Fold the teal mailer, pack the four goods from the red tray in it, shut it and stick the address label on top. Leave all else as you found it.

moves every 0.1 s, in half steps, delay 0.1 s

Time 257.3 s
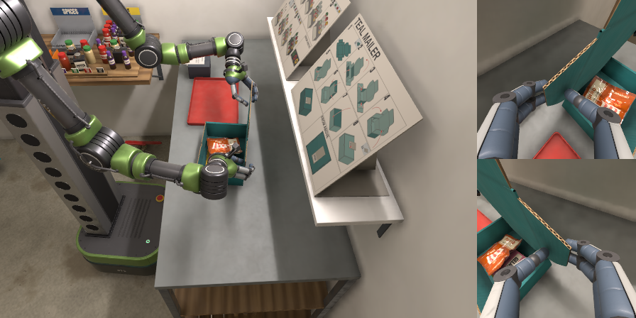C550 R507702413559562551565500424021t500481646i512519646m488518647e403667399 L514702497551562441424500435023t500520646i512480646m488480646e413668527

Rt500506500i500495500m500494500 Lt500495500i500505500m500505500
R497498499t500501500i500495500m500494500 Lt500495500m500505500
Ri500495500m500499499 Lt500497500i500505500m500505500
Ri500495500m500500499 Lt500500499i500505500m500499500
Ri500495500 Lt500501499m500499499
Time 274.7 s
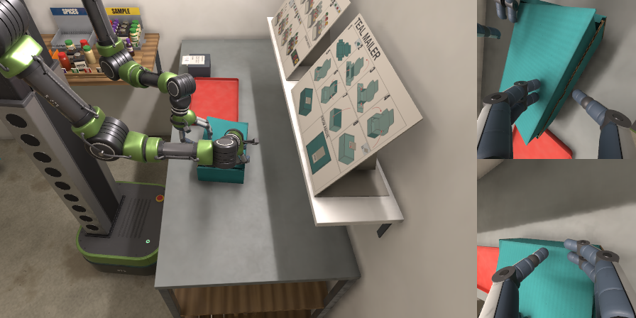C550 R508718441531587538505539408026t500479645i512520647m488524648e405667408 L467719458550586496416548473050t500534645i512468647m488466647e384675515

Rm500498499
R490476489498500505500m500497499 L496516500
R476448472497502513500 L491538500
R462438461496502522500m500498500 L489546501
R453454457495502530500 L491538500
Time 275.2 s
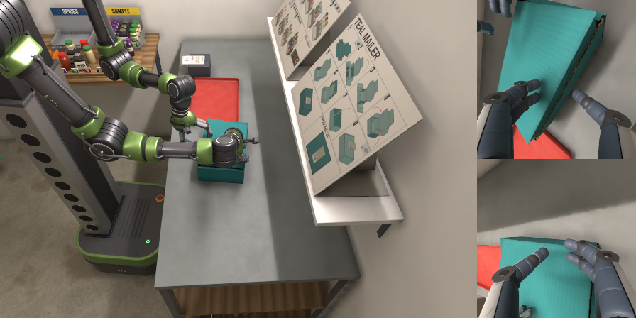C550 R507714439529588538504538408025t500479645i512520647m488521647e405668408 L467721458550586496416548473049t500534645i512468647m488469646e384675516

R448470459495502534500m500499500 L496522500
R448480459495502534500 L497512499
R459484469495500525500 Lm500503500
hold
R493496495498500505500 Lm500503500
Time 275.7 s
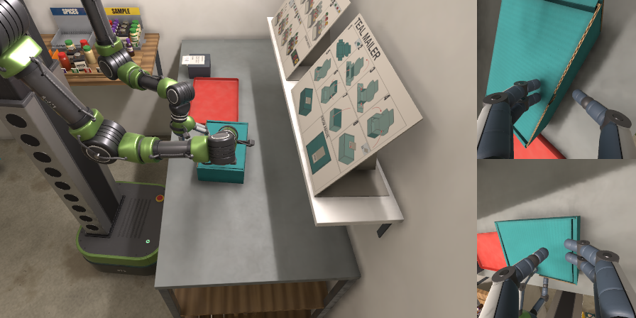C550 R496707430509594534494535406024t500479645i512520647m488520647e404668406 L466726458551586496416548473049t500534645i512468647m488469646e383675516

hold
hold
L497468504t500499500i500502500m500504500
L494436514t500495500i500505500m500505501
L496426554501498497500m500504500
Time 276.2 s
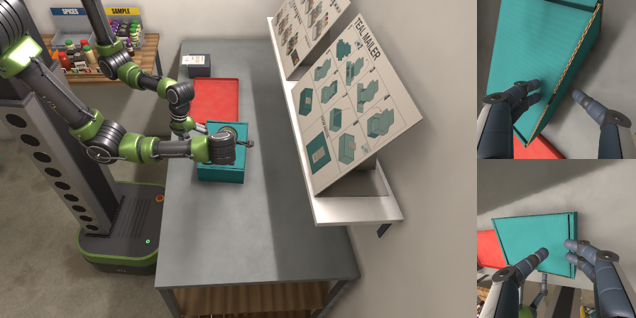C550 R495707429506594534493534406024t500479645i512520647m488520647e405668406 L466726458551586496416548473048t500534645i512468647m488470646e383675516

R496498502 L498446598503498496500t500495500i500505500m500504500
L500470632505498493500t500495500i500505500
L503484647504500491500t500498500i500502500
L503490651506500490500t500489497i500509498m500509498
L505492650506498490500t500497499i500503499m500502499
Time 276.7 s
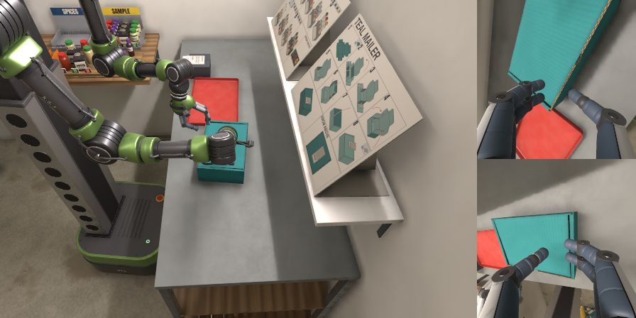C550 R495707429506594534493534406024t500479645i512520647m488520647e405668406 L466715479553585497418551474035t500527645i512474647m488475646e374675522

L504492648508498489500t500488497i500510498m500508498
L505494650508498489500t500503502i500498501m500497501
L505492650509498491500t500504502i500497501
L506494652507498492500
L506492652507498492500
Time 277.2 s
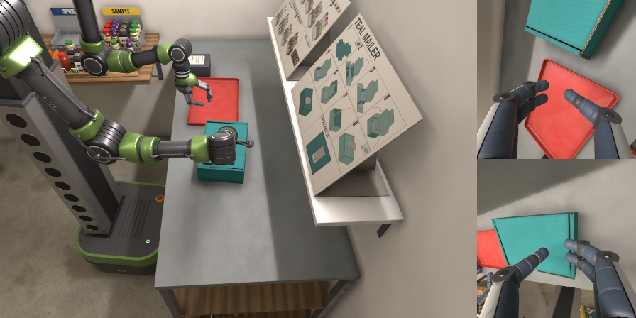C550 R495707429506594534493534406024t500479645i512520647m488520647e405668406 L468713512559581501422558476026t500522645i512479646m488479646e364674522

L503494651508498489500
L496494650510498488500
L486496649509498487500
L467500643511498483500
L445504634514498479500
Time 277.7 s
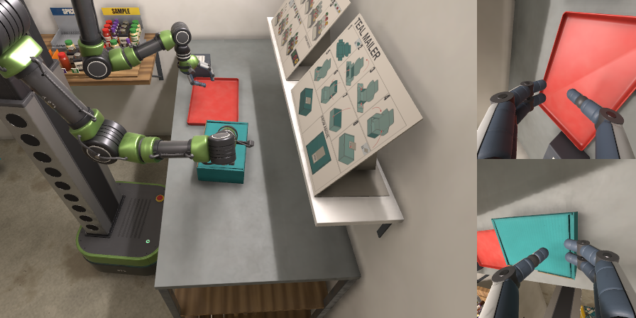C550 R495707429506594534493534406024t500479645i512520647m488520647e405668406 L468712545565576505427564478031t500525646i512476646m488477646e365674516

L421510617518496477500
L402512602519496475500
L390516588519496472500
L384518582519496472500
L383520578519496472500
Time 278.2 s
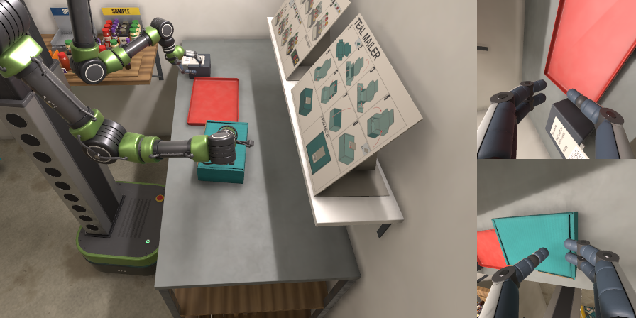C550 R495707430506594534493534406024t500479645i512520647m488520647e405668406 L451713570577562513440578484032t500525646i512476646m488477646e360672503

L387522578519496472500
L406526580519496475500
L428530584514498479500
L456534585512498485500
L475536583508498489500
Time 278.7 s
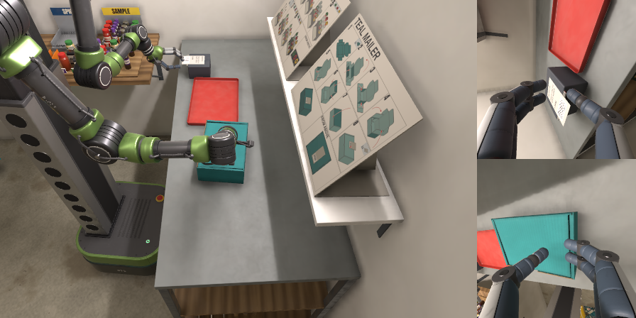C550 R495707429506594534493534406024t500479645i512520647m488520647e405667406 L430718588588543521457590494032t500525646i512476646m488477646e371671493

L486536579507498492500
L490534573505498493500
L492524551
L495512525503498496500
hold
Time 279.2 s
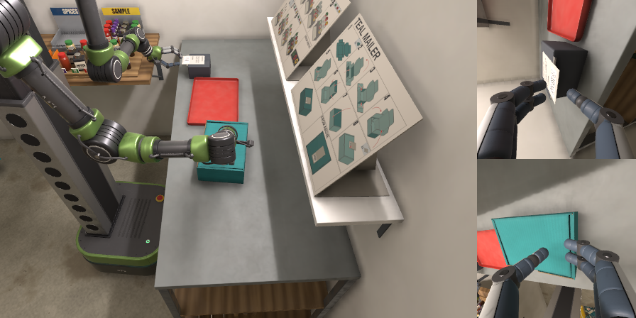C550 R495707430506594534493534406024t500479645i512520647m488520647e405668406 L426726604591535523464593499032t500525646i512476646m488477646e376674507

L499498498
hold
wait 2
L497500499
hold
hold
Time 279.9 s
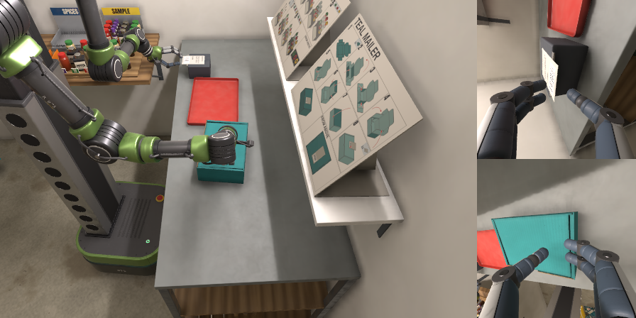C550 R495707430506594534493534406024t500479645i512520647m488520647e405667406 L426726605591535524465594499032t500525646i512476646m488477646e376674507

L520502499t500495500i500505500m500504500
L538506499
L545504500500502500500t500495500
L537502501t500495500i500505500m500504500
L521498502t500495500i500505500m500504500
Lt500495500i500505500m500504500
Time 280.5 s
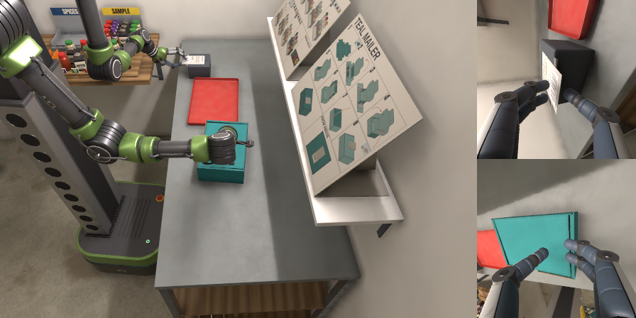C550 R495707430506594534493534406024t500479645i512520647m488520647e405667406 L433727605591535523464593499022t500520646i512481646m488481646e375674509

Lt500495500i500505500m500504500
L497500499t500495500i500505500m500504500
Lt500495500i500505500m500504500
Lt500495500i500505500m500504500
Lt500495500i500505500m500504500
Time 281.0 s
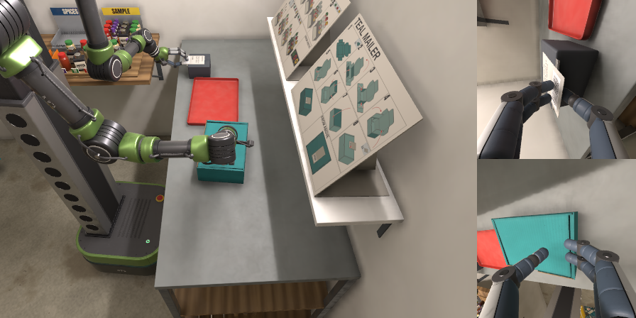C550 R495707430506594534493534406024t500479645i512520647m488520647e405668406 L434727605591535523464593499008t500512646i512488647m488486646e374675509

Lt500495500i500502500m500504500
Lt500496500i500500499m500504501
Li500500499m500504500
Lm500505500
Lt500496498i500504499m500502499
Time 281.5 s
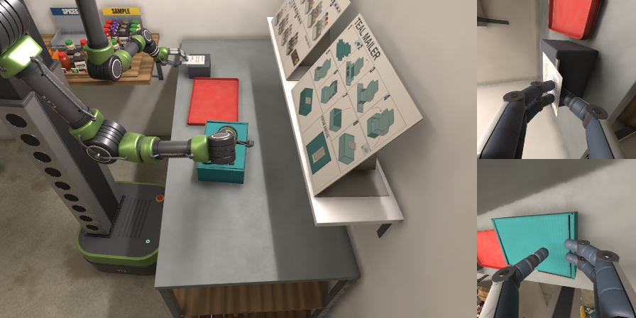C550 R495707430506594534493534406024t500479645i512520647m488520647e405667406 L434727605591535523465593499000t500507646i512489647m488491647e375675509

Lt500492496i500507497m500505497
Lt500488494i500510496m500507496
Lm500508496
hold
hold
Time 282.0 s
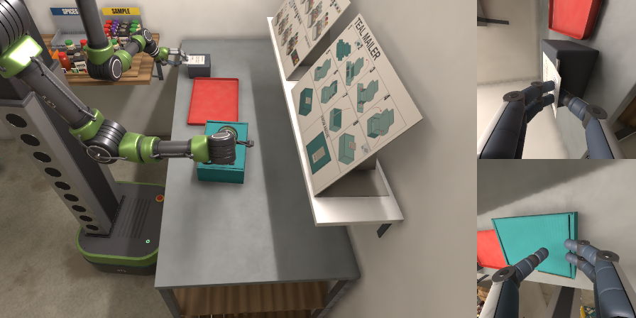C550 R495707430506594534493534406024t500479645i512520647m488520647e405667406 L434727605591535523465594499000t500505645i512490646m488491646e375675509

Rt500491500i500509500m500508500 L490488498499498503500
Rt500487500i500513500m500513500 L479478499t500491496m500508497
Rm500512500 L468464499
L457452499m500509496
L454444499
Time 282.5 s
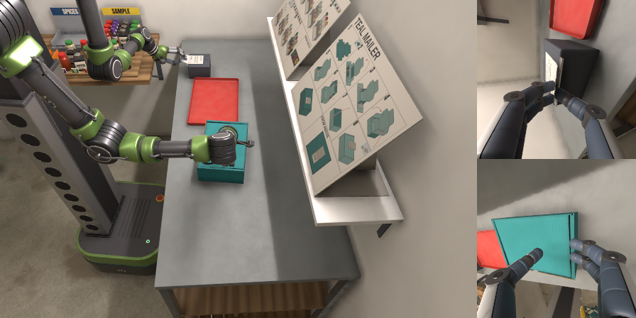C550 R495707430506594534493534406044t500468645i512530647m488530647e405668406 L432724605590536524463593498000t500504645i512491646m488491646e375674508

L455442496
L470436490
L495434482500502500500
L542438467
L582448454499504498500
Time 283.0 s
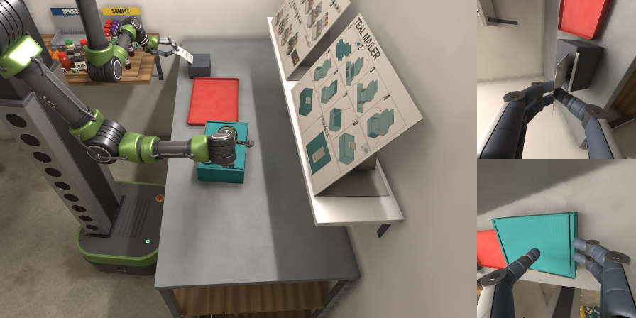C550 R495707430506594534493534406050t500466645i512533647m488533647e405667406 L425711604590536524463593499000t500504645i512491646m488492646e376674505

L608458443
L615466435501504497500
L612478425499504498500
L607490416501504497500
L604498409499504498500
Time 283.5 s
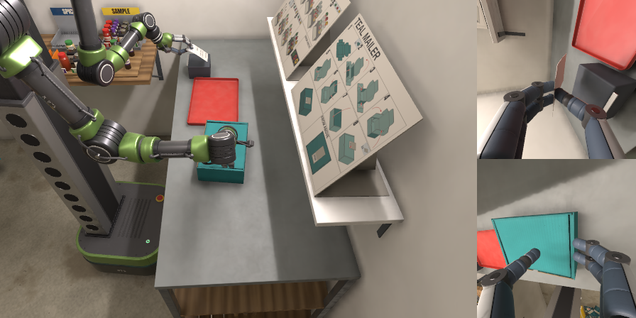C550 R495707429506594534493534406050t500466645i512533647m488533647e405667406 L447702591591536522463593499000t500504645i512491646m488492646e368673501

L602502405499504498500
L602502405499504498500
L598504403501504497500
L594506398
L587504393499504498500
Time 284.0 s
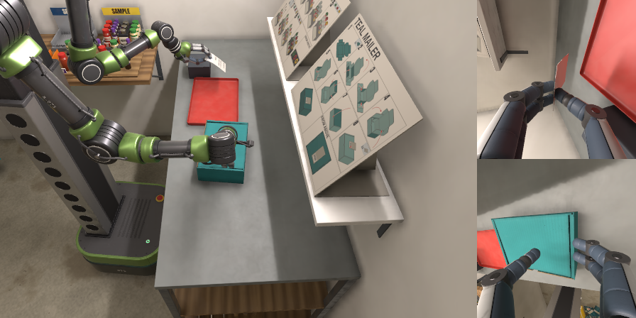C550 R495707429506594534493534406050t500466645i512533647m488533647e405668406 L470702571591535520464593500000t500504645i512491646m488492646e358672506

L576504385499504498500
L561504377
L544502370500504500500
L529500364500504500500
L515500362500504500500
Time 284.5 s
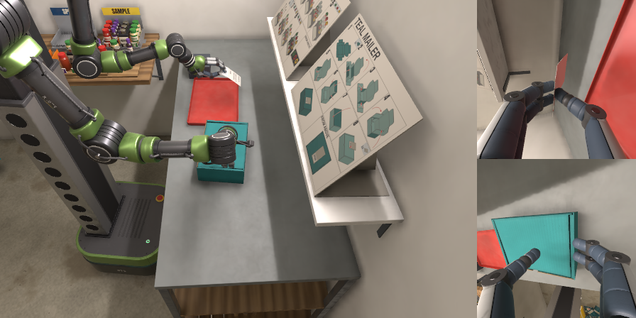C550 R495707429506594534493534406050t500466645i512533647m488533647e405668406 L486703545592535519464593501000t500504645i512491646m488492646e356673516

L503500361499504498500
L496500360499504498500
L493500360
L492502361500504500500
L492500361
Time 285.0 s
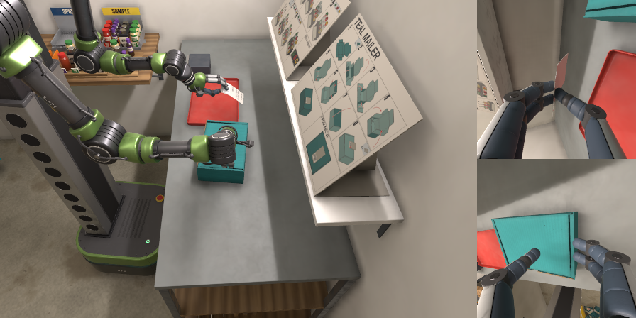C550 R495707429506594534493534406050t500466645i512533647m488533647e405668406 L487703514592534517465594502000t500504645i512491646m488492646e358673525

L492500361498504501500
L492500361
L492500361500504500500t500493497m500510496
R497502504 L493500360
R498518519 L494500361499504498500
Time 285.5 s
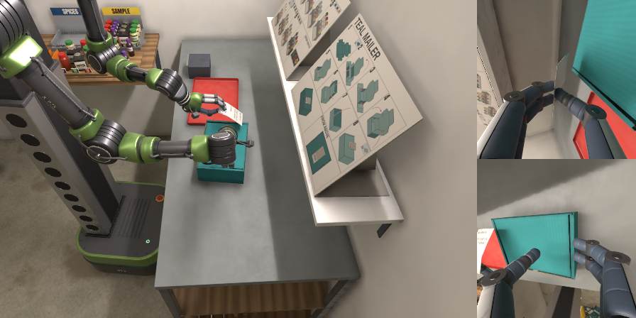C550 R495707429506594534493534406050t500466645i512533647m488533647e405668406 L486704483593534515465594502000t500504645i512491646m488492646e371675525

R499534534 L493500369
R500530531501498502500 L494498409
R501516520 L495498455
hold
hold
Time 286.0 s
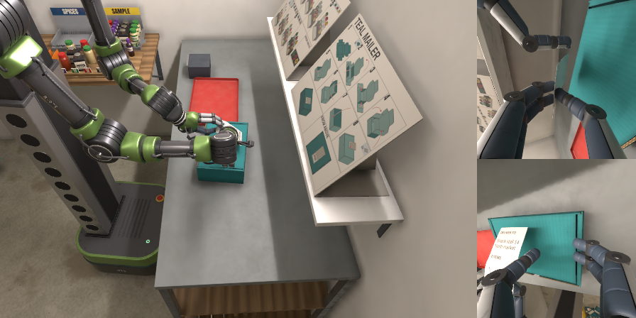C550 R495712434505594534494534406050t500466645i512533647m488533647e405667407 L485704459593533514466594502000t500504645i512491646m488492646e382675515

R496498502
hold
hold
hold
R497498499 L499498503
hold
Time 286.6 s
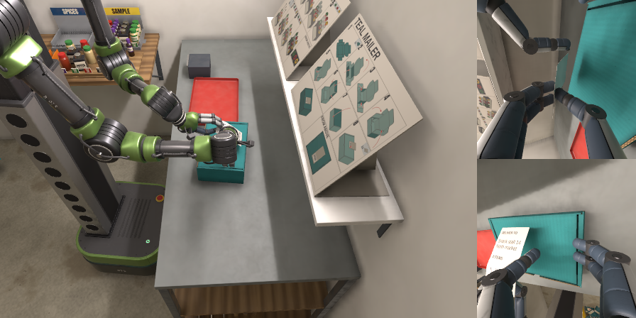C550 R495712434505594534494534406050t500466645i512533647m488533647e405667407 L485704459593534514466594502000t500504645i512491646m488492646e381675515

hold
hold
R502502530 L494526501502502508500
R507504562 L491550500502502517500
R510504585499502498500 L485556501502502526500
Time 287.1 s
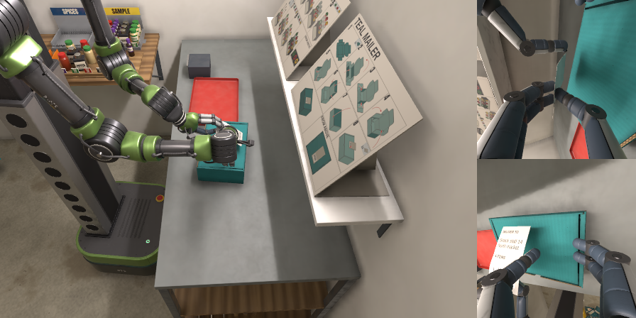C550 R495712436505594534494534406050t500466645i512533647m488533647e405667407 L485706459592536513463593503000t500504645i512491646m488492646e381675515

R511504591 L481544503502500530500
R509504592 L479534502503500532500
R508504590 L479530502503500532500
R508506586 L483528502502500535500
R509512579 L489522501501500533500
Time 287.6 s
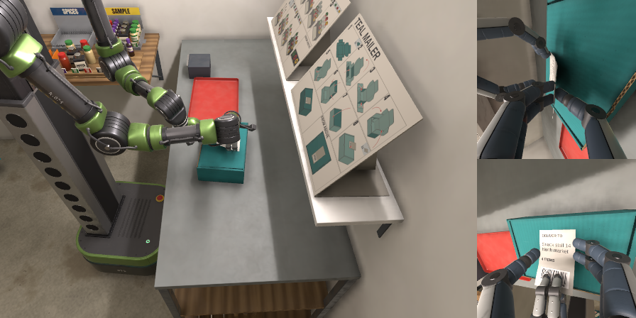C550 R498714456506594533493534406050t500466645i512533647m488533647e407667413 L481717460582556514443582505000t500504645i512491646m488492646e384675513

R506524555 L496514500501500524500
R502534530
R499530512
R499522503 Lt500493497i500508497m500510495
R497514499
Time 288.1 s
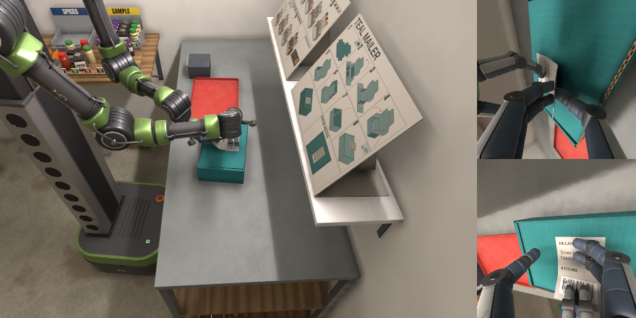C550 R499719466506594534493534406049t500466645i512533647m488533646e409665417 L480719460574566514433574506000t500504645i512491646m488492646e388674510

R497512499
hold
Ri500503501m500503501
hold
Ri500504501m500504502
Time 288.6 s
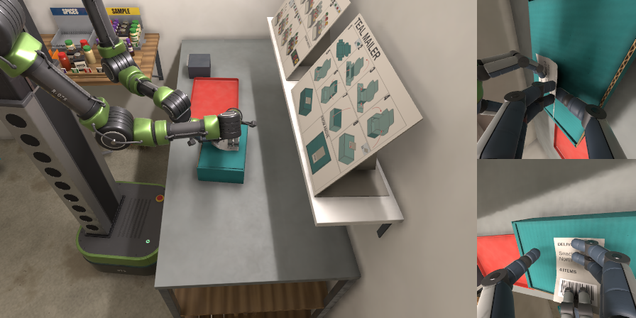C550 R499720465506594533493533406047t500466645i512531646m488531645e410665417 L480719460574566514433574506000t500505645i512491646m488492646e388674510

L498498501
Ri500505501m500505502
Ri500505502
Ri500506502m500506502
hold
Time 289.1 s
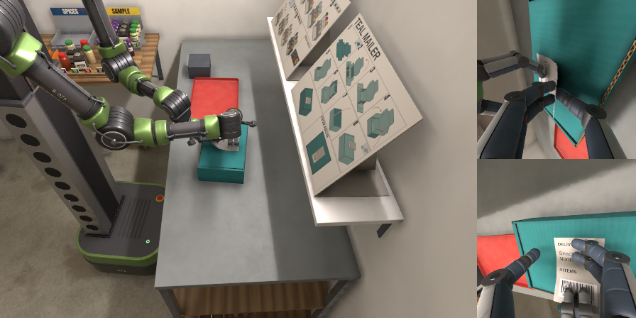C550 R499720465506594533493533406048t500466645i512531646m488531646e410665417 L480719460574566514433574506000t500505645i512491646m488492646e388674510

Rm500506502
Ri500507501m500507502
hold
Lt500495498i500506498m500508497
Rm500507502 Lt500498499i500502499m500503499
Ri500508501m500508502 Lt500501500i500499500m500499500
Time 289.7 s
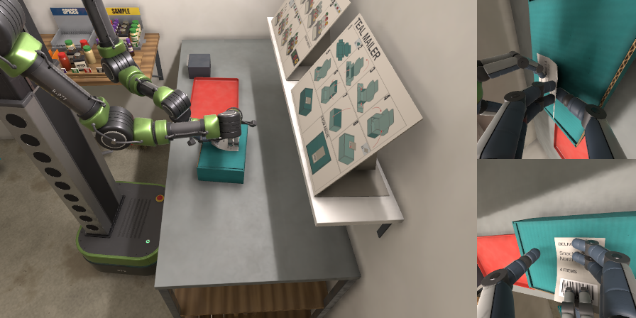C550 R499720465506594533493533406048t500466645i512532646m488532646e410665417 L480719460574566514433574506000t500505645i512491646m488492646e388674510

Lt500502500i500498500m500498500
Lt500503500i500496500m500496500
Rm500508502 Lt500505500i500495500m500495500
Lt500516500i500489500m500488500
Ri500508502m500509502 Lt500518499i500492500m500492500
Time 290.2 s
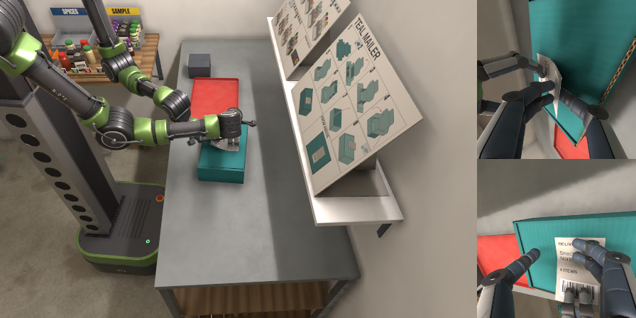C550 R499719466506594533493533406049t500466645i512532646m488532646e410665417 L480719460574566514433574506003t500508645i512488647m488489646e388674510

Lt500517499m500494500
Ri500508502 Lt500511499
hold
Rm500509502
hold
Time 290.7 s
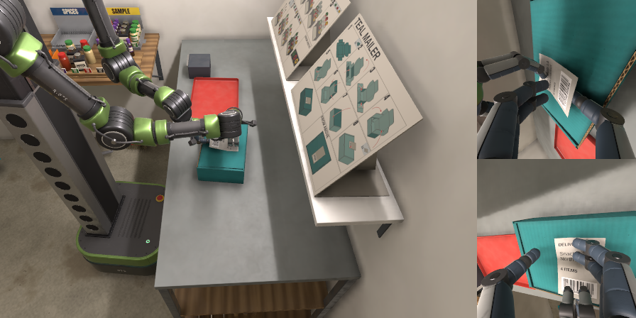C550 R499719466506594533493533406049t500466645i512533647m488532647e410665417 L481719460574566514433574505027t500524644i512480647m488481646e388674510

Ri500508501m500509502 Lt500504501
Lt500503501
hold
Rm500510502 Lt500502501
Lt500501501
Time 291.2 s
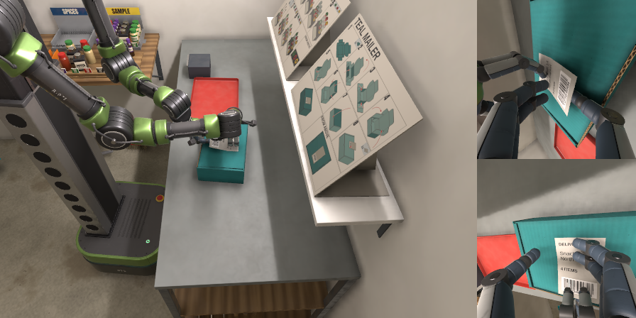C550 R499719466506594533493533406050t500466645i512533647m488532647e410665417 L480719460574566514433574506027t500524645i512480647m488481646e388674510

hold
L494500501t500501501
L491498500t500500501
L485498501t500500501
L479498502t500500501
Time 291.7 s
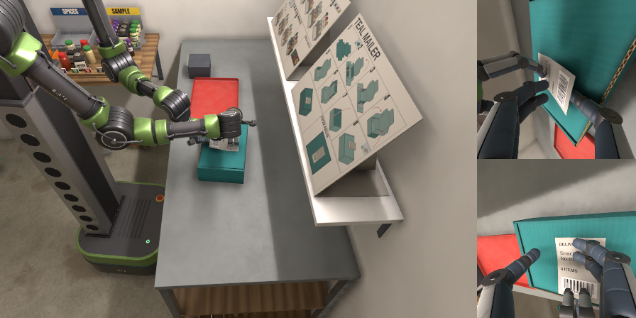C550 R499719466506594533493533406050t500466645i512533647m488533647e410665417 L479719460574566514433574506026t500523646i512480647m488481646e388674510

Ri500508501 L472496503
Rm500510501 L472496503t500498500
L470492502t500498499
L470492502
Rm500510501 L479492502
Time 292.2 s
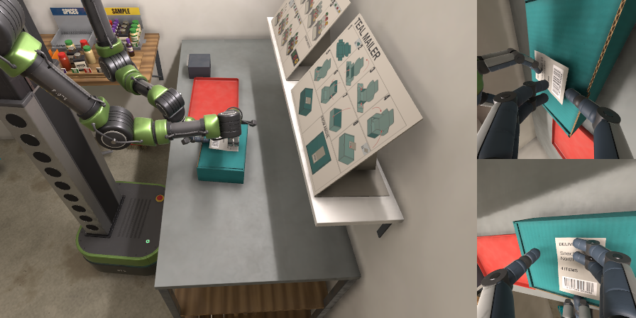C550 R499719466506594533493533406050t500466645i512533647m488533647e410665417 L474718460574566514433574506025t500522646i512480647m488481646e384675513

L489496501
hold
hold
Ri500507501
hold
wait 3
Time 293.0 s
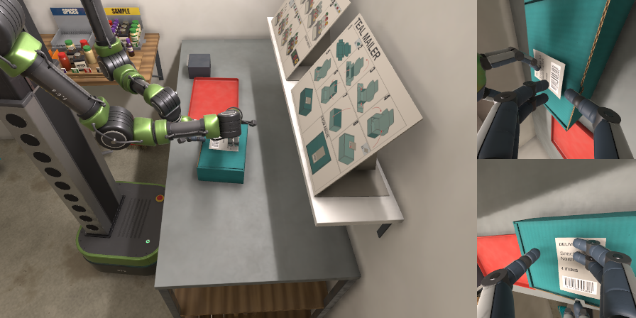C550 R500719466506594533493533406050t500466645i512533646m488533646e410665417 L471717460574566514433574506024t500521645i512480647m488481646e383675514

R490496498 L494476528t500509500i500492500m500491500
R479482499 L491454556497500499500t500517500i500483500m500483500
R461480502i500506501m500510501 L493448591487496497500t500522500i500478500m500478500
R448488504i500499500m500504501 L498458611477494494500m500483500
R454510503i500495499m500494499 L506470625468490494500
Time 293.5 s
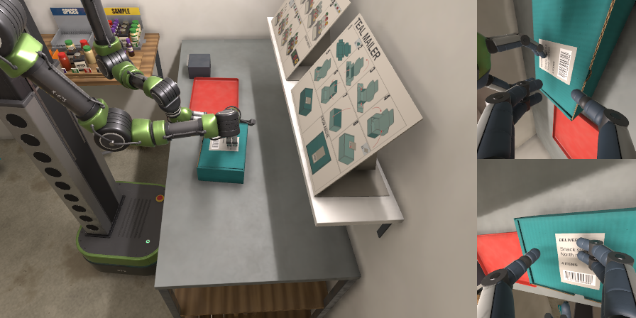C550 R497718466506594533493534406057t500466645i512539648m488541648e407667417 L471712468574566513433574504051t500535646i512467647m488467647e379675519

R472526503i500494499m500491499 L510478630464490491500
R489524501 L515484630462488492500
R496512500 L517486630462488492500
R491494500i500499500m500498500 L519486630462488492500
R479480504 L516486624464490491500
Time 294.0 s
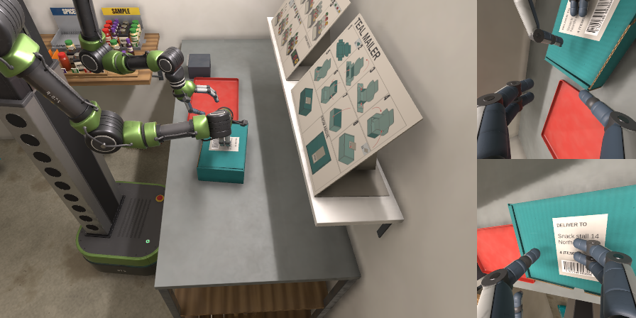C550 R491720466507594533493534406050t500466645i512533646m488533646e402669416 L473707496576565501437574478070t500544646i512457647m488458646e361674526

R460478505 L509490588476492492500
R446488505
R453512501
R473526500 L498498501500498500500
R491524500
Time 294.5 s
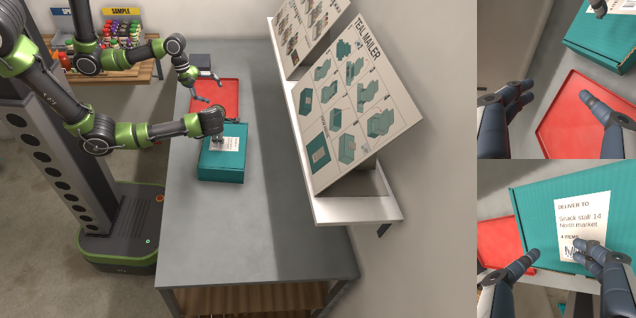C550 R484718467506594533493534406050t500466645i512533646m488533646e394671416 L476705513579561493441572463070t500544646i512457647m488458646e357673520

R497510499 L500500500
R498472492m500501501
R495440482500498496500m500502501
R489428447497490481500
R479444410493484468500
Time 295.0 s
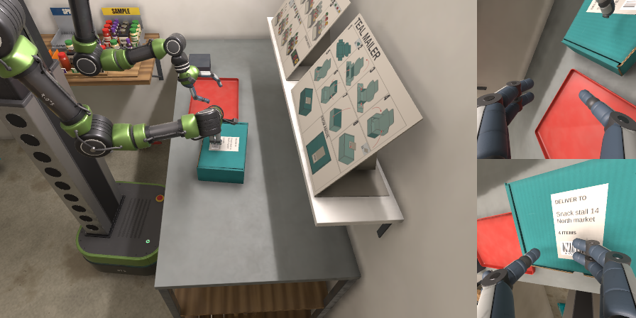C550 R483716466507594533494534406050t500466645i512533646m488533647e393672415 L476705513579561494441572462070t500544646i512457647m488458646e357673520

R473466381490478458500
R471480369488476454500
R471488364487474453500
R473490363486474451500
R474490365486474451500
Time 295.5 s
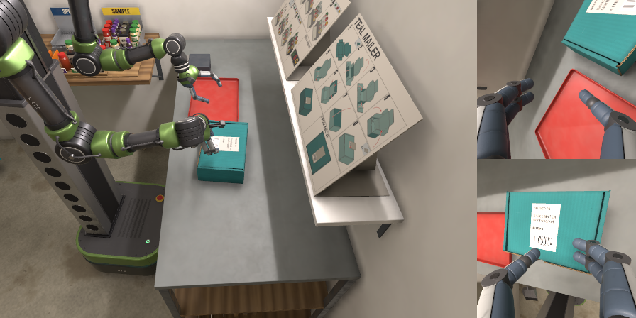C550 R478708441530591530517526405050t500466645i512533646m488533647e379675410 L476705513579561494441572462070t500544646i512457647m488458646e357673520

R474490365486474451500
R471490364486474451500 L498500501
R472492371485474454500
R481494411489482470500
R491498455494492485500
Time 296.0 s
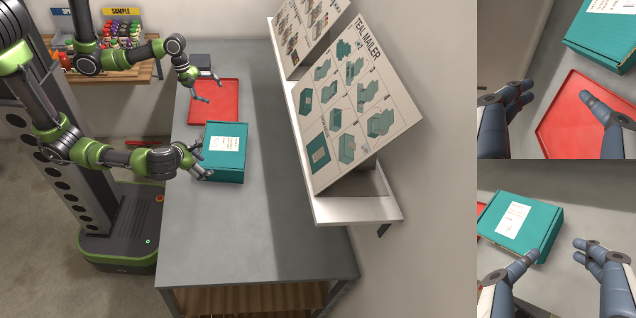C550 R473705412556577530542505409050t500466645i512533646m488533647e369675410 L476705513579561494441572462070t500544646i512457647m488458646e357673520

hold
hold
hold
hold
hold
